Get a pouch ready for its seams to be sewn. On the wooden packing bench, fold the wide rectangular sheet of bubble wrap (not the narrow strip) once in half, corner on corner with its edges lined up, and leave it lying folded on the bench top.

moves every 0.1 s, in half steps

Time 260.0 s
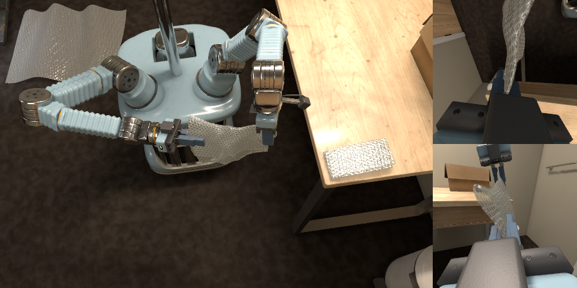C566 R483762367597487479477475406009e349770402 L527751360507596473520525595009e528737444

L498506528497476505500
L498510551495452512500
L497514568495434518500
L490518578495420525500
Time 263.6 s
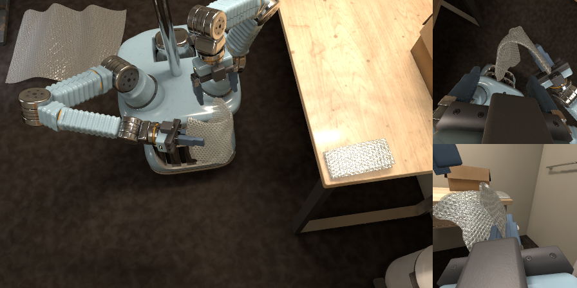C566 R483762367597487479477475406009e349770402 L492741389507596472411493454092e524730464

L498468423497462511500
L497480455497474505500
L498492480
hold
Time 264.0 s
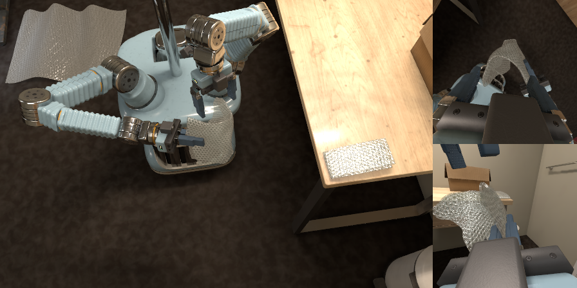C566 R482762367597487479477475406009e349770402 L492738381508596473419490442092e522733448

hold
hold
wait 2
L506504498494496508500
L511512497488490514500
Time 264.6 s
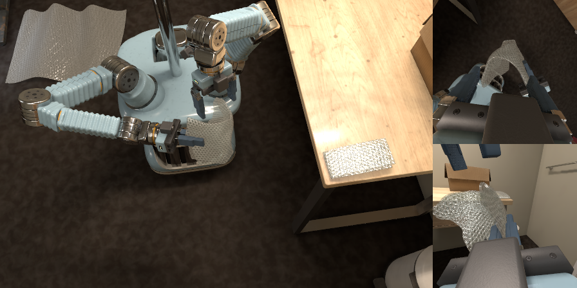C566 R482762367597487479477475406009e349770402 L492739381507596472420488441092e523733449

L520520496482484518500
L520524496481484520500
L520530490479484521500
L518540484479482521500
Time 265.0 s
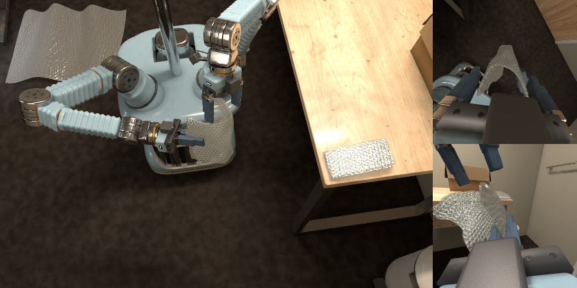C566 R483762367597487479477475406009e349771402 L496745379497591458430468435092e524730466

L513552475482486518500
L508560471487490512500
L502564466493496506500
L498562465
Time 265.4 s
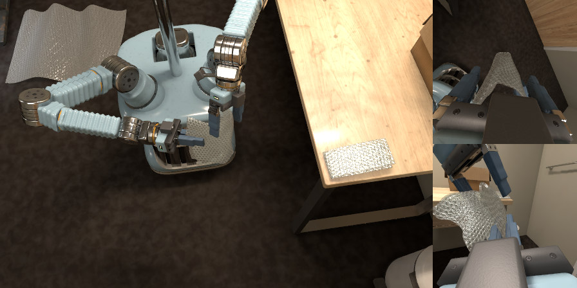C566 R482762367597487479477475406009e349770402 L497757373494587452437459434092e521729476

L495552470
L496538478500500500474
L494518487499494502500
L491504492502490506460
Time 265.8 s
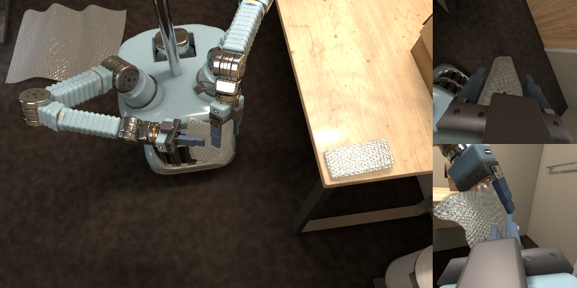C566 R483762367597487479477475406009e349770402 L497764368494587452439458432066e523730472

L489498493506482507490
L489498493512474505490
L489498493514470504490
L489496493512470505490
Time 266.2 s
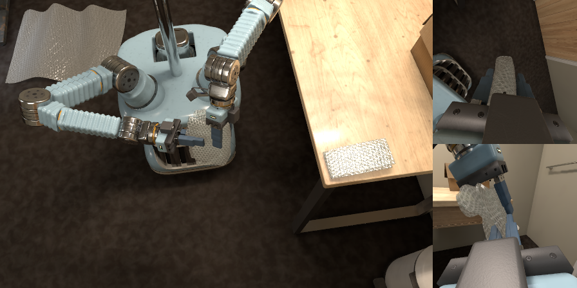C566 R482762367597487479477475406009e349770402 L494764367498591458454462420044e526731464

L494498493509474503490
L494498495507480502490e512512457
L498498499504490501490
L500498500502496499490
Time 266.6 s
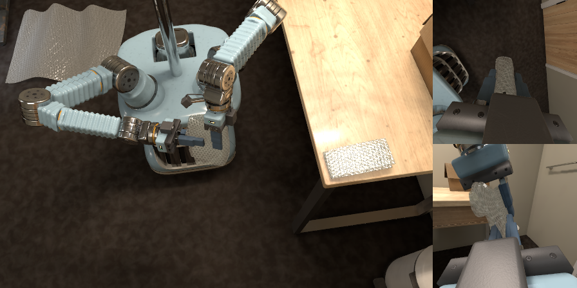C566 R482762367597487479477475406009e349770402 L494764365501592462464465414028e528733456

L501496502500500500490
L501496502500500500490
L501498502500500500490
L501498502500500500491
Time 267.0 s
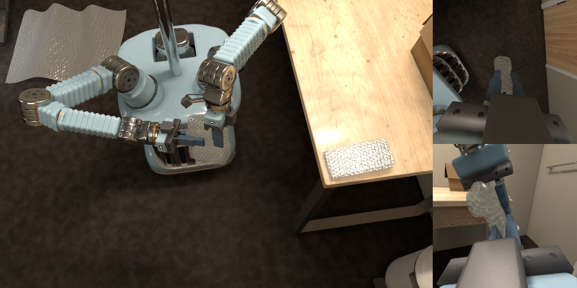C566 R483762367597487479477475406009e349770402 L493764365502593462464465413014e528734455

L501498502500500500492
L501496502500500500493
L501498502499500498493
L501498502500500500493
L501498502500500500500
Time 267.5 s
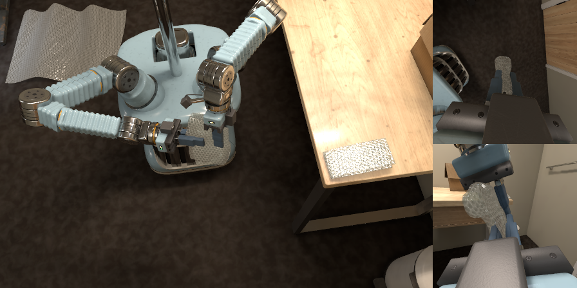C566 R483762367597487480477475406009e349770402 L493764365502593462464465413014e528734455

hold
hold
L503498510499506498521
L507498515501512496540
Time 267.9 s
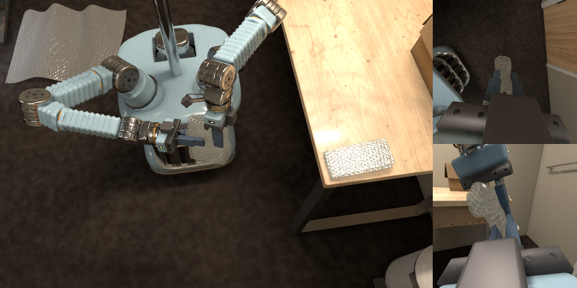C566 R483762367597487480477475406009e349770402 L494764366502593462463466414019e528733456

L511500517500520492540
L513498517501528489540
L513488521500528487537
L509474524501526489526
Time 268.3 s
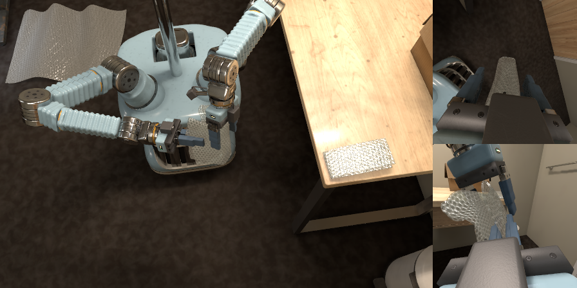C566 R483762367597487479477475406009e349770402 L496764369502593462445469422084e527732461

L505450532500520492500
L503430537500516494497
L498418542500514494500
L494422542500514494488
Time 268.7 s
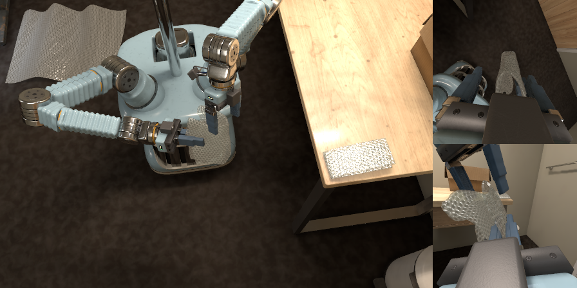C566 R482762367597487479477475406009e349770402 L496751376502592462435472429078e525731464

L488434543501512496500
L480452546499512498491
L473470548496514501500
L468484547493516504496
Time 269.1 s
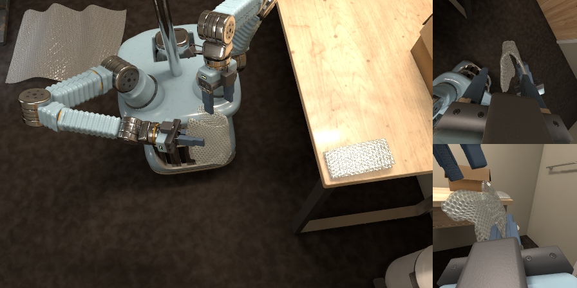C566 R483762367597487480477475406009e349770402 L492742385499592460428472436060e523730468

L470494540491516505500
L478498530493512504500
L488500516497508503500
hold
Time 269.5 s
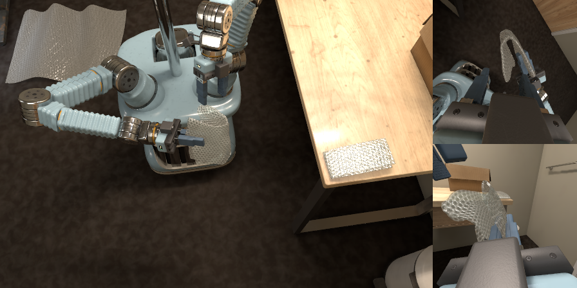C566 R482762367597487479477475406009e349770402 L488742390494590457425467443060e518729480

L499498502
hold
hold
L506502498499490502495
L508510493497480503488
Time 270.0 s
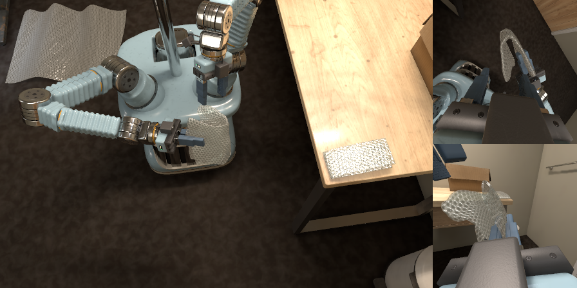C566 R482762367597487479477475406009e349770402 L488742390493590457425467443060e518729480

L513522488497472503500e486498510
L511534482497470503497
L510546476499476504500
L506554471499484502500
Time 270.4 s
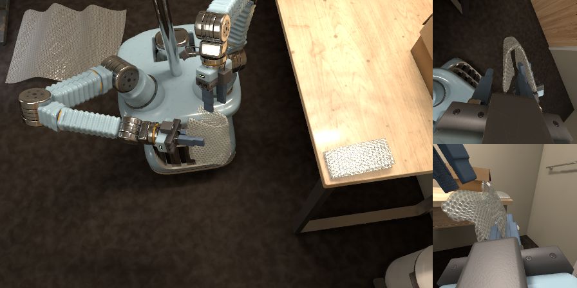C566 R482762367597487479477475406009e349770402 L490749386500589455439464430045e516728482

L505562469
L502560470
L501550475
L501534483500500500460
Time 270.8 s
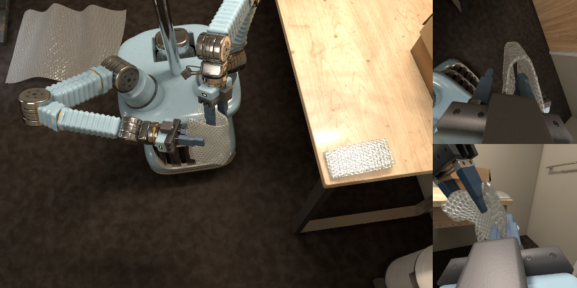C566 R482762367597487479477475406009e349770402 L491761380501589455441464428045e517728479

L500518492500500500460
L499506498500500500461
hold
hold
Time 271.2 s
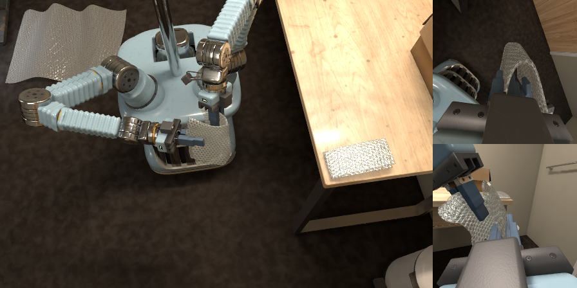C566 R482762367597487479477475406009e349770402 L491764378501589455441464428009e518729478

hold
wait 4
L501498502499498502500
L499496498498484509500
L498494492499466519500
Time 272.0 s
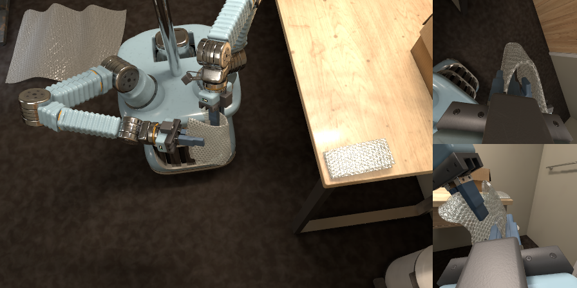C566 R482762367597487479477475406009e349770402 L491764378501589455445463426009e518729479

L498494488500448527500
L500492485499434532500
L506492486503426530500
L510492484507424529500
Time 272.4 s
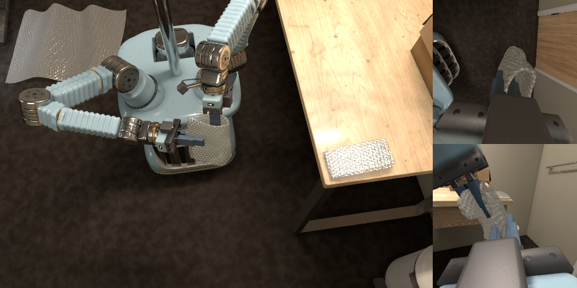C566 R482762367597487479477475406009e349770402 L491763376501589455480456412009e521729473

L512494486511426528500
L511494488510430526500
L508496493506446519500
L507496496502462514500
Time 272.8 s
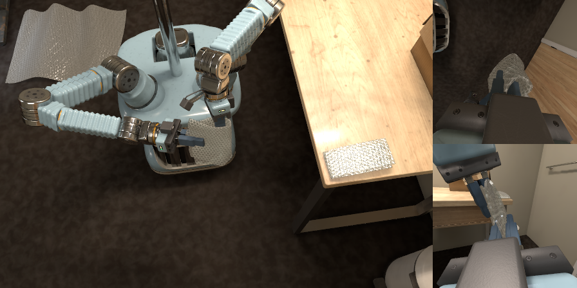C566 R483762367597487479477475406009e349770402 L493762373505593463534464413009e527732461

L504496499500480506500
L501498502499496502513
L493500512500522492500
L490504524501544483524
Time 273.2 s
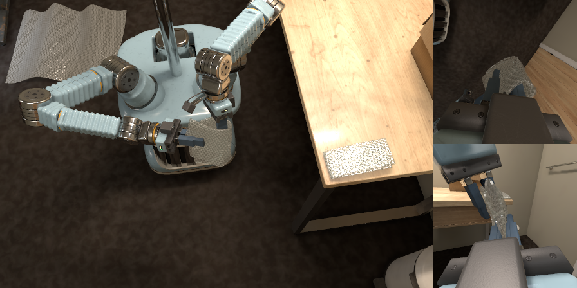C566 R483762367597487479477475406009e349770402 L493762373505593463538464415022e527732462

L490506530503556476500
L494502529504554478506
L495484526502538485500
L497460526502520493500
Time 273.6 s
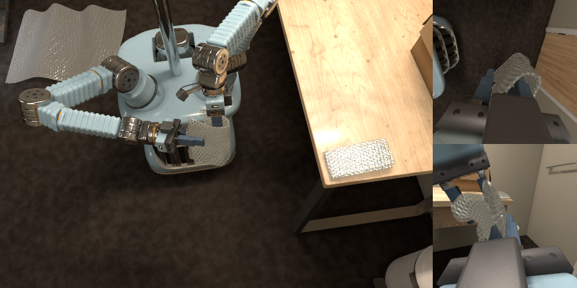C566 R482762367597487479477475406009e349770402 L492763378505593463502463407042e524730468

L496436528
L497424530500502500508
L496420535501510496500
L494420535500520492510
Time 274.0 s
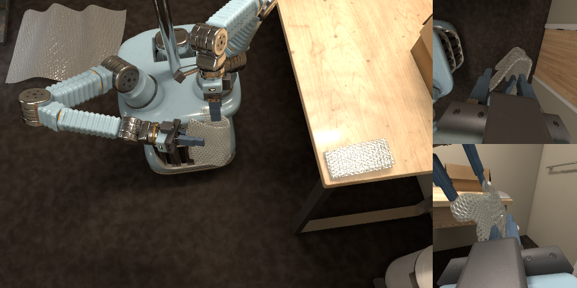C566 R482762367597487479477475406009e349770402 L491749384505593463496463407050e524730468

L494436529498532492500
L494454523495536497500
L496474514494528500500
hold
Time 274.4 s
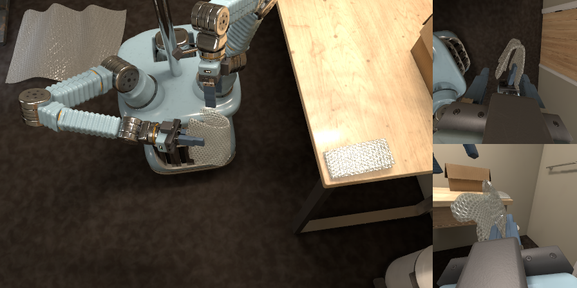C566 R483762367597487479477475406009e349770402 L490739388499592460476461411060e522730470

L501498502
hold
hold
hold
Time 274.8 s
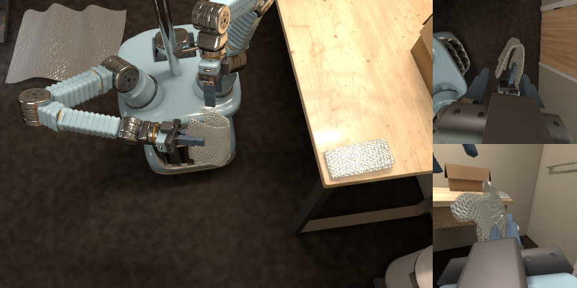C566 R482762367597487479477475406009e349770402 L490739388499591460475461412060e522729471

L491512505498506494493e482494524
L481528508495512491487e464492548
L475542507492514488500
L475550501491514490500
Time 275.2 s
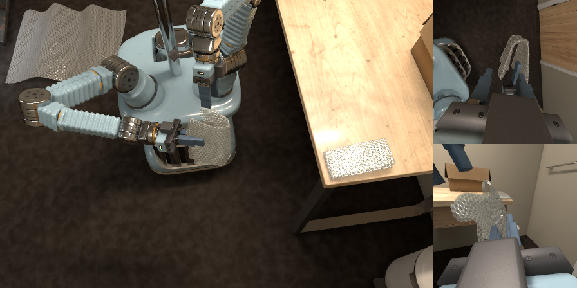C566 R482762367597487479477475406009e349771402 L486746389502590456466459415047e516728478

L483556491493510492500
L492558481496506495497
L499556475
L501554475
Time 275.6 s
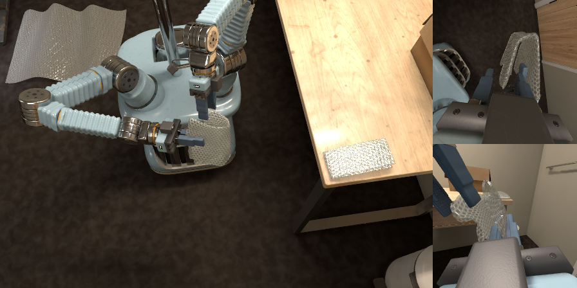C566 R482762367597487479477475406009e349770402 L484758385503589455462459417044e514728482

L502546479
L502532485500500500460
L500516492500500500460
L499504498498500501470
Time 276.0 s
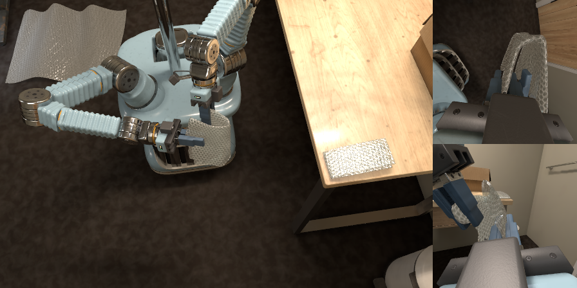C566 R482762367597487479477475406009e349770402 L485764382503589455462459417016e516728480

L501498502
hold
hold
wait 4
L501498502501498502500
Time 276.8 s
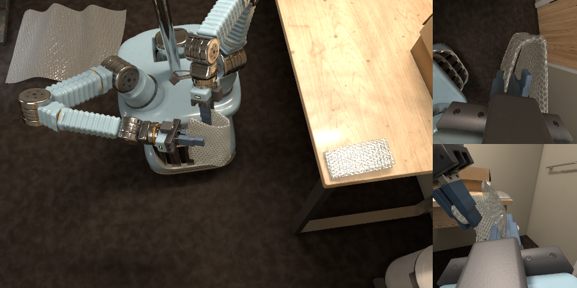C566 R482762367597487479477475406009e349770402 L485764382503589454462458417009e515728480

R499498502499504498500 L500496500500486508500
R497498505501508498500 L501496498501472516500
R497498509501516496500 L505496496503458524500
R493500512502524493500 L509496495507446529500
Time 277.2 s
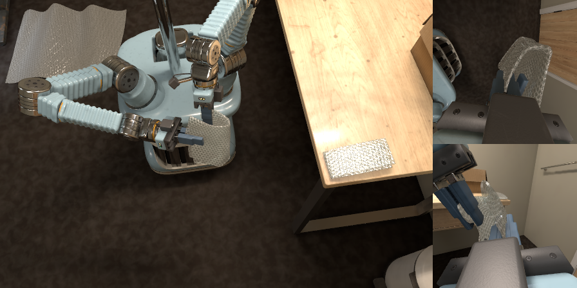C566 R482762368595485473470476408009e350763407 L485764381501590456485457411009e516728479

R492502515502532491500 L515494495507440531500
R492504515503534491500 L519494494509438531500
R492502515502534491500 L521492492508438527500
R492502515503534491500 L522494489507438525500
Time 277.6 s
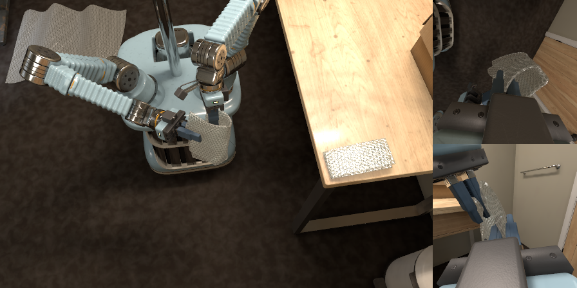C566 R480763371587480455451480415009e360744423 L488763380501592461526463411009e520729472

R492502515502534491500 L521494487507438523500
R492502515502532491500 L521492487506440521500
R495500512502528491500 L519492486506444519500
R495500512502522493500 L516492489507450515500
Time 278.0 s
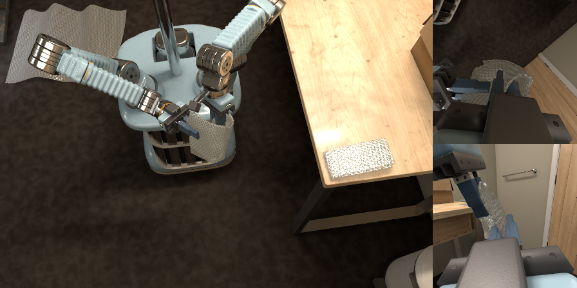C566 R479764373573476436432485429009e369738428 L493762376501594467567474430009e528732463

R497500509501516496500 L510494493504462507500
R498500507501510498500 L506496498504478501500
L502498501
hold
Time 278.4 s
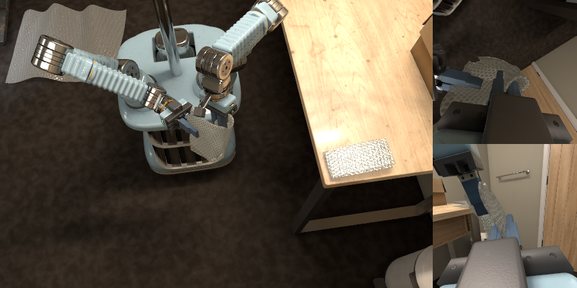C566 R479764374568475431427486433009e371737426 L494762376504595470576477439009e530734458

L501498502500498500500
hold
hold
hold
R499496498501494502500 L491498505497520497500
